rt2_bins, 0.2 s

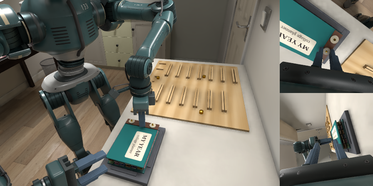R 557 -209 105, 7 99 -14, 5 -14 -99, 40. L 487 0 66, 0 -1 -100, -73 69 0, 19. Base. Camera 863 -327 521, -63 54 -56, 68 73 -6

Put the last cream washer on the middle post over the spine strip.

0 128 128 128 128 128 128 163 128 129 127 128 128 128 188 128 128 128
